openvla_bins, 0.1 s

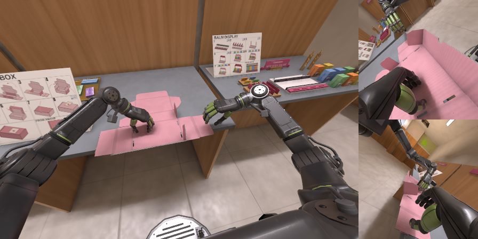R 152 11 599, -44 66 61, -89 -22 -40, 41, tips 15 19 125, 21 74 126, 4 75 126, -12 75 122, -28 77 109. L -180 53 631, -9 72 69, -97 9 -23, 40, tips 15 -19 124, 21 -74 126, 4 -75 125, -12 -74 122, -28 -77 109. Base. Camera 1356, 0 -70 -71

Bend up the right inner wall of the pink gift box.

133 136 137 127 126 131 108 128 128 128 128 128 128 128 128 128 128 128 128 128 128 128 128 128 128 128 128 128 117 128 128 128 129 127 127 128 128 128 128 128 128 128 128 128 128 128 128
